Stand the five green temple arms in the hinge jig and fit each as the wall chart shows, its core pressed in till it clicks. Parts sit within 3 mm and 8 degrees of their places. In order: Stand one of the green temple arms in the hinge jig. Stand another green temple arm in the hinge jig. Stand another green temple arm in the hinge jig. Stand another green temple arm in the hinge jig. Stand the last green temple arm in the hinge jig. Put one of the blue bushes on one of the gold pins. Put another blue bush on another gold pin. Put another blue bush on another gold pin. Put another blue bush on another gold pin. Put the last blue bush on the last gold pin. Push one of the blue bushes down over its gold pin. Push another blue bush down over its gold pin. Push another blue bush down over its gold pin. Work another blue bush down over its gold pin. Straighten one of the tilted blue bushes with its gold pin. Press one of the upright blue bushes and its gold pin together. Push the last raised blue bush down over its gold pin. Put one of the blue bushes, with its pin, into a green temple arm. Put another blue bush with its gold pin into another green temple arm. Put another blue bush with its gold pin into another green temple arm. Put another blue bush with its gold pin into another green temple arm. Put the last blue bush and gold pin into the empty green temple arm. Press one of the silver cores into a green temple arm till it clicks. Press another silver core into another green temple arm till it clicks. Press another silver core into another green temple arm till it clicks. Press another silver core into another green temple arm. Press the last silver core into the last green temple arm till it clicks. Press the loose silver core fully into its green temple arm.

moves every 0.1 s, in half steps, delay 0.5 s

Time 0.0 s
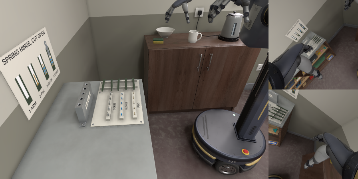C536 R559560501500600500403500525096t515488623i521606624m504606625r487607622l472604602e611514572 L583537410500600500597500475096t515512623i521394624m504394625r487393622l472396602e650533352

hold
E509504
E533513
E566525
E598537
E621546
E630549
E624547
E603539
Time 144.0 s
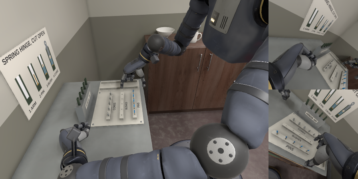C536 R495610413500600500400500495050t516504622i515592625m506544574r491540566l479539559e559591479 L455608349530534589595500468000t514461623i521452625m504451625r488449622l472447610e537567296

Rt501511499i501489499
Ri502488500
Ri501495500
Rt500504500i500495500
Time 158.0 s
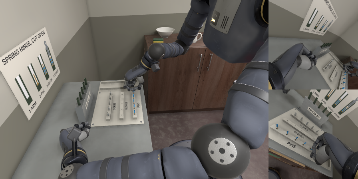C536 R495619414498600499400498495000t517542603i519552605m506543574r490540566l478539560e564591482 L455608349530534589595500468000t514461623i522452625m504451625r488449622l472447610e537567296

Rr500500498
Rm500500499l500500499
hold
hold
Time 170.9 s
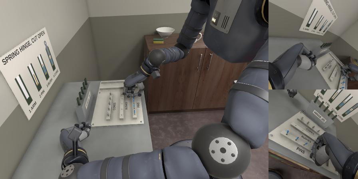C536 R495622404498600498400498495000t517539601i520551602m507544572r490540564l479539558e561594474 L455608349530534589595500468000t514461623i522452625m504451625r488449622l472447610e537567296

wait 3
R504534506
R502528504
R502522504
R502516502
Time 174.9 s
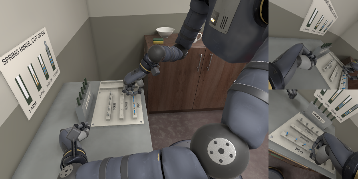C536 R495618405500600500400500495000t518538606i519552608m506543574r490540566l479539559e560594472 L455608349530534589595500468000t514461623i522452625m504451625r488449622l472447610e537567296

Rr500500499
Rm500500499r500500499
Rt500501500
hold
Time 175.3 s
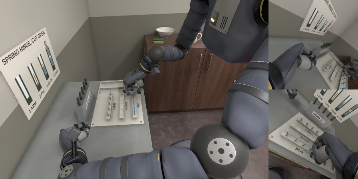C536 R495618405500600500400500495000t517541607i519553609m506543574r490540566l479539559e560594472 L455608349530534589595500468000t514461623i522452625m504451625r488449622l472447610e537567296

hold
R500502500
R502504500
R502508500 Li500498500
R502508500
R500508500
R500506500
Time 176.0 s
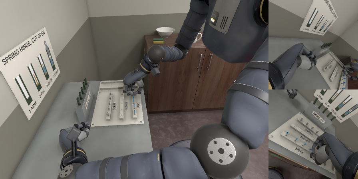C536 R495618405500600500400500495000t517539606i519552608m506543573r490540565l478539558e560594472 L455608349530534589595500468000t514461623i522452625m504451625r488449622l472447610e537567296

hold
hold
hold
hold
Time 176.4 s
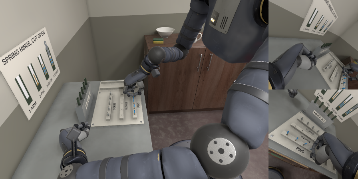C536 R495620404500600500400500495000t517539606i519552608m506543573r490540565l478539558e561594472 L455608349530534589595500468000t514461623i521452625m504451625r488449622l472447610e537567296

hold
R500506502
R500508502
R502512502
R502514502
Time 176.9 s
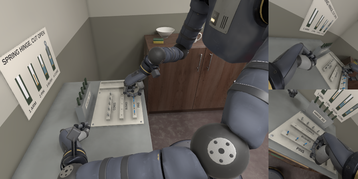C536 R495620404500600500400500495000t517539606i519552608m506543573r490540565l478539558e561594472 L455608349530534589595500468000t514461623i521452625m504451625r488449622l472447610e537567296

R500516502 Li501497500
R500518502
R502520502
R502520504
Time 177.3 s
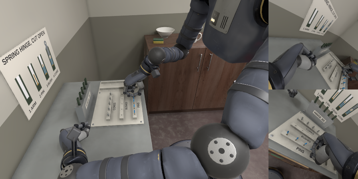C536 R495620404499600500400499495000t517539606i519552607m506543573r490540565l478539558e561594473 L455608349530534589595500468000t514461623i521452625m504451625r488449622l472447610e537567296

hold
hold
R502522502
R502524504
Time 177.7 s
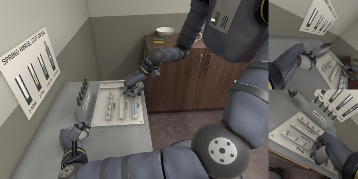C536 R495620404499600499400499495000t517539605i519552606m506543573r490540565l478539558e561594473 L455608349530534589595500468000t514461623i522452625m504451625r488449622l472447610e537567296

R502526504
R502526504 Li500498500
R502528504i500499502 L496502500
hold
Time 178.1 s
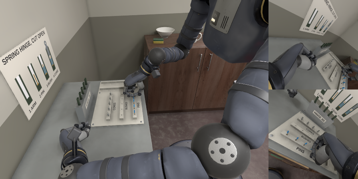C536 R495620404499600499400499495000t517539605i519551606m506543573r490540565l478539558e561594473 L455608349530534589595500468000t514461623i522452625m504451625r488449622l472447610e537567296

hold
R502530504
R502532504
R504534504
hold
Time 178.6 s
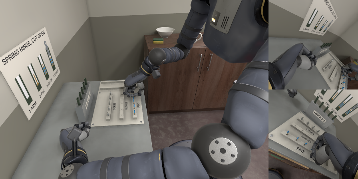C536 R495621404498600499400498495000t517539604i520551605m506543573r490540565l478539558e562594473 L455608349530534589595500468000t514461623i522452625m504451625r488449622l472447610e537567296

R502536504
hold
hold
R502528504
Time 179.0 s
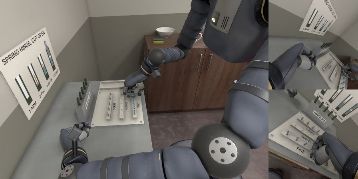C536 R495621404498600499400498495000t517539603i520551605m506543573r490540565l478539558e562594473 L455608349530534589595500468000t514461623i522452625m504451625r488449622l472447610e537567296

R502520502
R500512502
R500506502
R500502500t500499502i499502502
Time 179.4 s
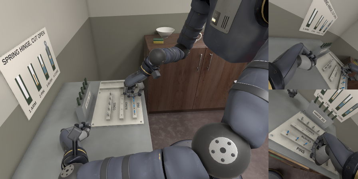C536 R495621404498600499400498495000t517539603i520551604m506543573r490540565l478539558e562594473 L455608349530534589595500468000t514461623i522452625m504451625r488449622l472447610e537567296

R500502500t501496502i499507502m500500501r500500501l501500501
R500500500t501494501i499509501m500500502
R500498500i499508501l500500501
R500496500t500495501
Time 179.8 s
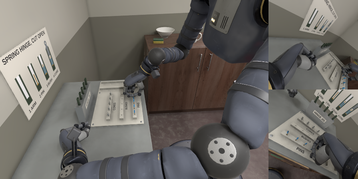C536 R495620404500600500400500495000t517539605i520550606m506543573r490540565l478539558e561594472 L455608349530534589595500468000t514461623i522452625m504451625r488449622l472447610e537567296

R500494500t500498500
R500492500
R500490500t500504500i501496500
R500492500t500505500i501495500
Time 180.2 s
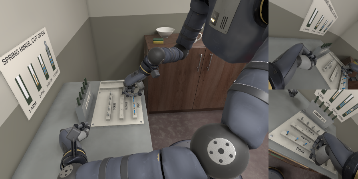C536 R495620404500600500400500495002t518534606i519559608m506543574r490540566l479539559e561594472 L455608349530534589595500468000t514461623i522452625m504451625r488449622l472447610e537567296

R500496502i500495500
Ri500495500
Ri500495499
R502502500t500502500
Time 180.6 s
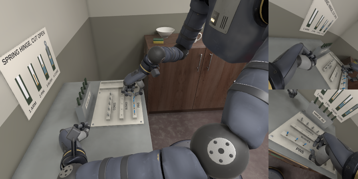C536 R495618404500600500400500495003t518533606i518560608m506543575r490540566l478539560e561594472 L455608349530534589595500468000t514461623i522452625m504451625r488449622l472447610e537567296

Ri500498500
Rt500504500
Rt499504500
Rt500500499
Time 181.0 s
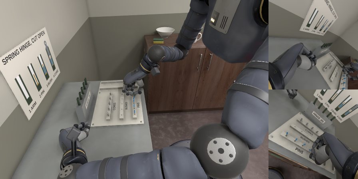C536 R495618405500600500400500495000t518538606i519553608m506543574r490540566l478539560e560594472 L455608349530534589595500468000t514461623i522452625m504451625r488449622l472447610e537567296

Rt500500499i500498499m500500499l500500499
Rm500500498r500500499
hold
Rl501500499
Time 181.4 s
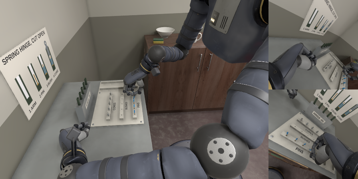C536 R495618405500600500400500495000t517540607i519552609m506543574r490540566l478539560e561594472 L455608349530534589595500468000t514461623i522452625m504451625r488449622l472447610e537567296

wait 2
R500502500
R502502500
R504504500
R506506500
R504506500
R502506500
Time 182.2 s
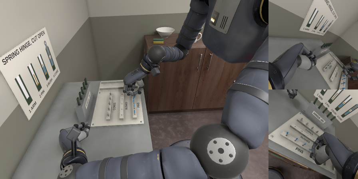C536 R495618405500600500400500495000t517539606i519552608m506543573r490540565l479539558e561594472 L455608349530534589595500468000t514461623i522452625m504451625r488449622l472447610e537567296

R502506500
R502506500
hold
hold
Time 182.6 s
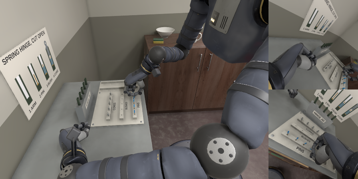C536 R496619404500600500400500495000t517539606i519552608m506543573r490540565l479539558e562594472 L455608349530534589595500468000t514461623i522452625m504451625r488449622l472447610e537567296

hold
hold
hold
R500502500
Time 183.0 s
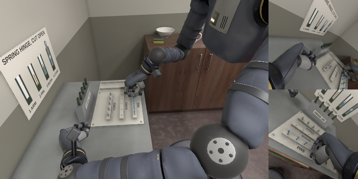C536 R496620404500600500400500495000t517539606i519551608m506543573r490540565l479539558e562594472 L455608349530534589595500468000t514461623i522452625m504451625r488449622l472447610e537567296

R498502500
R496502500
hold
R496504502
R496504502
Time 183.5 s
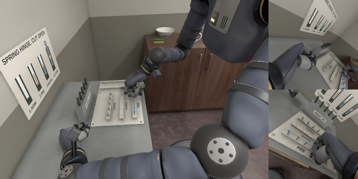C536 R496620404500600500400500495000t517539606i519551608m506543573r490540565l479539558e562594472 L455608349530534589595500468000t514461623i522452625m504451625r488449622l472447610e537567296

R496504502
R496504500 Li500498500
hold
hold
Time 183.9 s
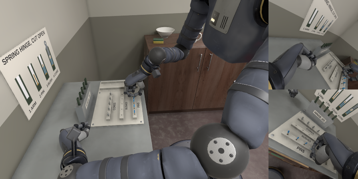C536 R496620404500600500400500495000t517539606i519551608m506543573r490540565l479539558e562594472 L455608349530534589595500468000t514461623i522452625m504451625r488449622l472447610e537567296

hold
hold
hold
R500506502e496498508
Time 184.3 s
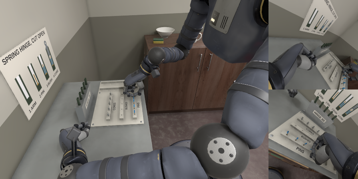C536 R495620404500600500400500495000t517539606i519551608m506543573r490540565l479539558e561594472 L455608349530534589595500468000t514461623i521452625m504451625r488449622l472447610e537567296

R500510502
R500512502i500499500
R502514502
hold
R502516502 Li501497500
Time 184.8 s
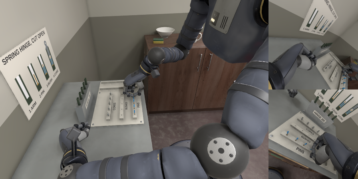C536 R495620404500600500400500495000t517539606i519551608m506543573r490540565l479539558e561594472 L455608349530534589595500468000t514461623i521452625m504451625r488449622l472447610e537567296

hold
hold
R502518502
R502522502
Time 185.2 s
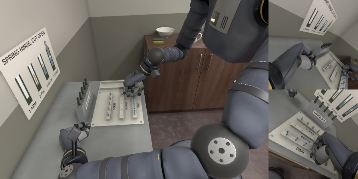C536 R495620404499600500400499495000t517540605i519551607m506543573r490540565l479539558e561594473 L455608349530534589595500468000t514461623i521452625m504451625r488449622l472447610e537567296

R502524504
R504526504
R504528504
hold
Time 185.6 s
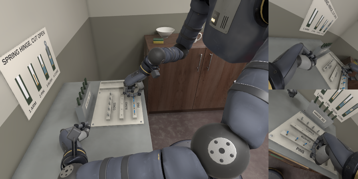C536 R495620404499600499400499495000t517540604i519551607m506543573r490540565l479539558e561594473 L455608349530534589595500468000t514461623i522452625m504451625r488449622l472447610e537567296

Li500498500
hold
hold
R504530504
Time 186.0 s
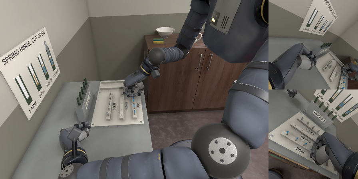C536 R495621404499600499400499495000t517540604i519552606m506543573r490540565l479539558e561594473 L455608349530534589595500468000t514461623i522452625m504451625r488449622l472447610e537567296

R504532504
R504532504
R504534504
hold
R504536504
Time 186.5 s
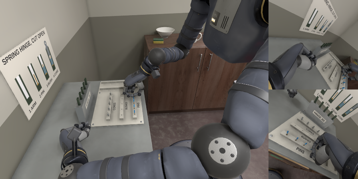C536 R495621404498600499400498495000t517540603i520551605m506543573r490540565l479539558e561594473 L455608349530534589595500468000t514461623i522452625m504451625r488449622l472447610e537567296

hold
hold
R506538506
R506540506
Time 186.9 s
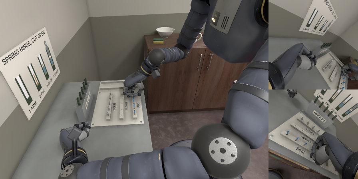C536 R495621404498600499400498495000t517540603i520551605m506543573r490540565l479539558e561594473 L455608349530534589595500468000t514461623i522452625m504451625r488449622l472447610e537567296

R506542508
hold
hold
R506542506
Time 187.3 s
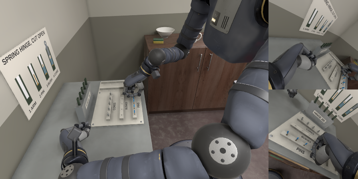C536 R495621404498600499400498495000t517540602i520552605m506543573r490540565l479539558e561594473 L455608349530534589595500468000t514461623i522452625m504451625r488449622l472447610e537567296

hold
hold
R496502500500500500500
hold
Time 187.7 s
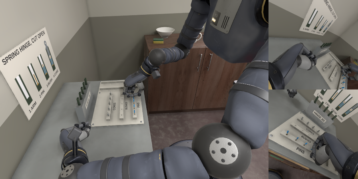C536 R495621404498600498400498495000t517540602i520552604m506543573r490540565l479539558e562594473 L455608349530534589595500468000t514461623i522452625m504451625r488449622l472447610e537567296

R494508500
hold
hold
hold
hold
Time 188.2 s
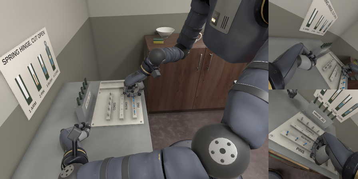C536 R494620404497600498400497495000t517540605i519551607m506543572r490540565l479539558e562594473 L455608349530534589595500468000t514461623i522452625m504451625r488449622l472447610e537567296

R498500500500500500500
R500500500
hold
hold
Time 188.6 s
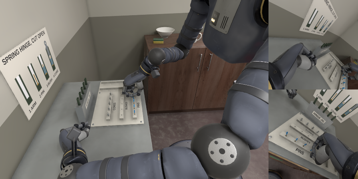C536 R494620404497600498400497495000t517540605i519552607m506543572r490540565l479539558e561594473 L455608349530534589595500468000t514461623i522452625m504451625r488449622l472447610e537567296

hold
R500500500
hold
hold
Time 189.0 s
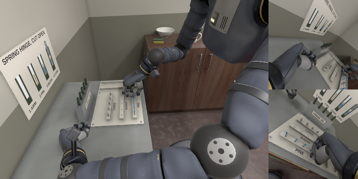C536 R494620404497600498400497495000t517540605i519552608m506543572r490540565l479539558e561594473 L455608349530534589595500468000t514461623i522452625m504451625r488449622l472447610e537567296

hold
hold
Rt500499500i500501499l500500501
Rt500498501i499503500m500501501r500500501
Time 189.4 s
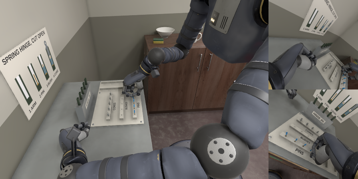C536 R494620404497600498400497495000t517540606i519552608m506543572r490540565l479539558e561594473 L455608349530534589595500468000t514461623i522452625m504451625r488449622l472447610e537567296

Ri499504500m500501502l500500501
Rl500500501
Rt500498501i500502500
hold
Rt500498501
hold
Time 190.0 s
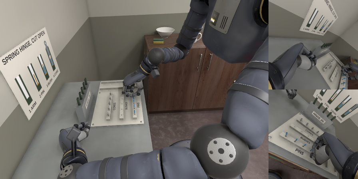C536 R494620404497600498400497495000t517539606i519554608m506544573r490540565l479539559e561594473 L455608349530534589595500468000t514461623i522452625m504451625r488449622l472447610e537567296

Rt501498501
hold
hold
Rt500498502
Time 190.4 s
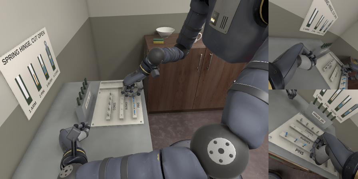C536 R494620404497600498400497495000t517539606i519556608m506544574r490540566l479539560e561594473 L455608349530534589595500468000t514461623i522452625m504451625r488449622l472447610e537567296

R500504500t499498502
R506524504502500498500
R514546505504500494500
R516544505t499494505
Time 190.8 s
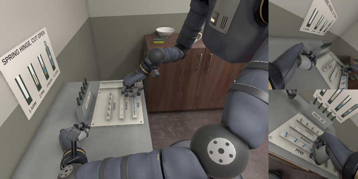C536 R494620404497600498400497495000t518538606i519556608m506544574r490540566l479539560e561594473 L455608349530534589595500468000t514461623i522452625m504451625r488449622l472447610e537567296

R512534505t499491508
Rt499489509m500499499
Ri500497499l500500499
R508528504m500500499r500500499
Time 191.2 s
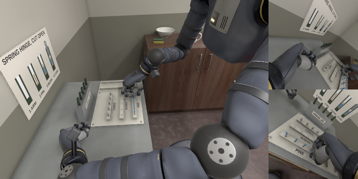C536 R495622404498600498400498495000t518544600i519557608m506544574r490540566l479539560e562594473 L455608349530534589595500468000t514461623i522452625m504451625r488449622l472447610e537567296

R508526504m500500499
R508524504
R508520504 Li500498500
R508518504
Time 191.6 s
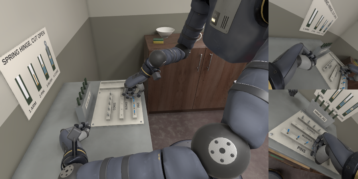C536 R495623404498600498400498495000t518545597i519558608m507544574r490540566l479539560e563594473 L455608349530534589595500468000t514461623i522452625m504451625r488449622l472447610e537567296

R506514504
R506504504i500498500
R506488502504500496500
R504474500504500496500
